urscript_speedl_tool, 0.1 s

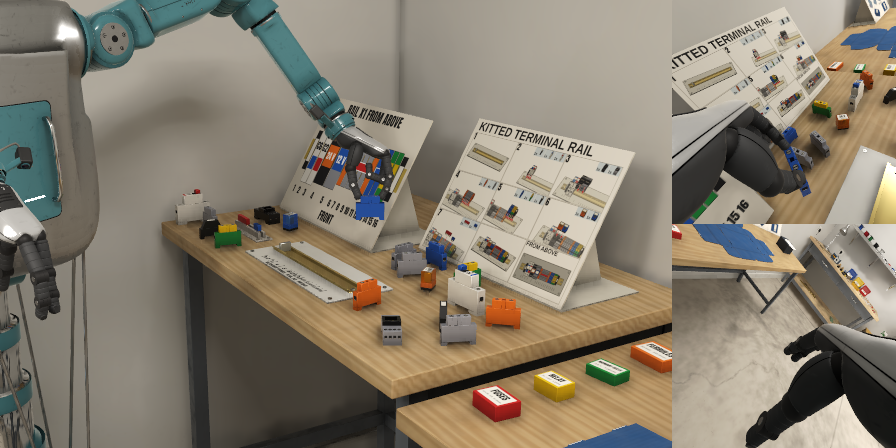R -383 391 1068, 0 100 0, 72 0 -70, 96, tips 15 -12 123, 21 106 124, 4 106 125. L 67 437 1759, -1 91 -41, -100 -1 1, 19, tips 15 -22 124, 15 -69 125, 6 -45 63. Base. Camera 1402, 0 27 96, 100 0 0

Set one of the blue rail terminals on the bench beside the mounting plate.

speedl(in_tool([0.000, 0.000, 0.000, 0.00, 0.00, 0.00]), a=5) # right
rq_move(0) # right
set_thumb([0.000, 0.000, 0.000]) # right
set_index([0.000, 0.000, 0.000]) # right
set_middle([0.000, 0.000, 0.000]) # right
speedl(in_tool([-0.097, 0.001, 0.211, 0.00, 0.00, 0.00]), a=5) # left
rq_move(244) # left
set_thumb([0.000, 0.000, 0.000]) # left
set_index([0.000, 0.000, 0.000]) # left
set_middle([0.000, 0.000, 0.000]) # left
set_base([0.000, 0.000, 0.00])
